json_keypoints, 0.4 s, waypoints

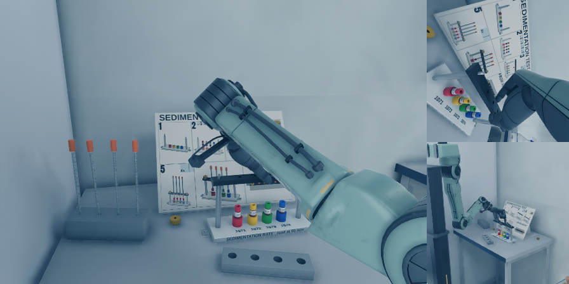R 568 -63 145, -12 -63 -77, 97 -24 5, 17, tips 18 30 149, 21 78 150, 8 54 76, -13 47 70. Base. Camera 57 292 394, 88 -39 -27, -40 -92 2
{"arm": {"points": [582.1, 12.9, 237.6, 550.3, -58.4, 144.6, 586.1, -67.0, 146.3], "thumb": [18.5, 30.0, 148.8], "index": [20.9, 78.1, 150.2], "middle": [8.5, 53.9, 76.4], "ring": [-13.4, 47.2, 70.2]}, "base": [0.0, 0.0, 0.000]}

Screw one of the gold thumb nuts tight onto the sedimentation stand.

{"arm": {"points": [588.7, -4.6, 264.5, 552.4, -72.9, 169.7, 598.9, -84.2, 172.2], "thumb": [19.7, 24.1, 148.8], "index": [20.1, 87.7, 150.2], "middle": [7.5, 54.2, 86.4], "ring": [-13.3, 48.0, 79.4]}, "base": [-0.1, 0.0, 0.000]}
